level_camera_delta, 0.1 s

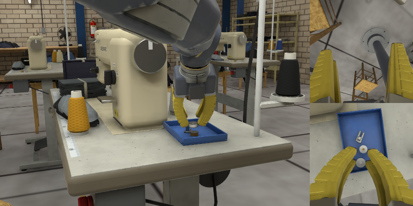R 91 209 797, 3 87 49, 100 -4 2, 22. L -405 -27 638, 0 100 0, 82 0 -57, 110. Camera 1094, 0 20 98, 100 2 0

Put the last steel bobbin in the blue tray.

R512524505500501499498 L500500500500500500500
